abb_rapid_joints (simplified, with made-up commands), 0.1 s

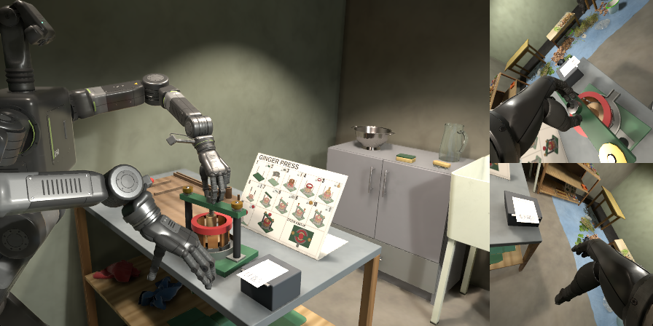R joints 66 89 -76 122 -126 57 -125, 401 -404 990, 0 0 -100, 99 -17 0, 96, tips 15 -12 123, 21 106 124, 4 106 125, -13 107 122, -28 104 102. L joints 101 29 -112 95 98 -35 -1, 484 14 997, 0 1 -100, -43 90 1, 37, tips 16 -20 125, 23 -73 126, 6 -72 125, -10 -41 63, -22 -40 57. Torso joints 359. Base. Camera 435 -1117 1434, 13 95 -28, 99 -13 1
T_ROB_R: MoveAbsJ [65.9,89.0,-76.2,122.5,-125.8,56.5,-125.2], v10, fine, tool0;
T_ROB_R: g_MoveTo 96.0;
T_ROB_R: Set_thumb [15.0,-12.0,123.1];
T_ROB_R: Set_index [21.1,105.7,124.2];
T_ROB_R: Set_middle [4.0,106.3,125.3];
T_ROB_R: Set_ring [-12.5,106.7,121.6];
T_ROB_R: Set_little [-28.1,104.4,102.2];
T_ROB_L: MoveAbsJ [100.5,28.6,-112.4,95.0,98.4,-35.2,-1.4], v10, fine, tool0;
T_ROB_L: g_MoveTo 37.2;
T_ROB_L: Set_thumb [16.2,-20.3,124.6];
T_ROB_L: Set_index [23.3,-72.6,125.5];
T_ROB_L: Set_middle [6.2,-72.4,125.1];
T_ROB_L: Set_ring [-9.5,-40.6,63.2];
T_ROB_L: Set_little [-21.8,-39.7,57.1];
Set_torso [358.6];
Set_base [0.0,0.0,0.0];

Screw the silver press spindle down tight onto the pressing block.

T_ROB_R: MoveAbsJ [66.0,89.0,-76.2,122.5,-125.8,56.6,-125.1], v10, fine, tool0;
T_ROB_R: Set_thumb [14.9,-12.0,123.1];
T_ROB_L: MoveAbsJ [103.3,27.8,-116.1,97.1,92.8,-32.8,10.7], v150, fine, tool0;
T_ROB_L: g_MoveTo 37.1;
T_ROB_L: Set_thumb [15.7,-20.3,124.8];
T_ROB_L: Set_index [23.3,-72.9,125.5];
T_ROB_L: Set_middle [6.3,-72.5,125.1];
T_ROB_L: Set_ring [-9.5,-40.4,64.5];
T_ROB_L: Set_little [-21.8,-39.7,58.3];
Set_base [0.0,0.1,0.0];
